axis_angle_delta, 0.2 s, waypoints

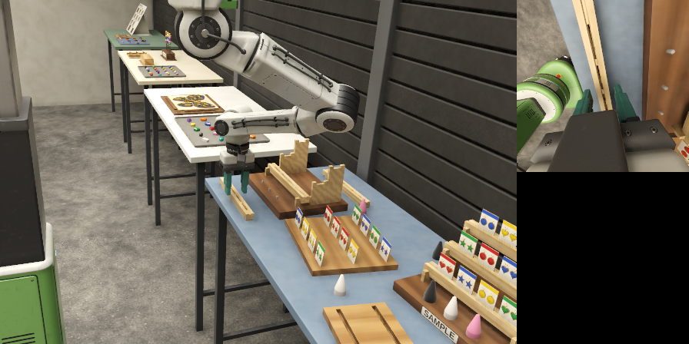R 509 259 39, 0 1 -100, 100 -1 0, 42. Base. Camera 50 -1043 671, 35 86 -38, 93 -36 5

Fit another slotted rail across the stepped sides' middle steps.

position: 0.0 0.0 -1.8; rotation: 0.77 -0.60 0.22 0.1
base: 0.0 0.0 0.0
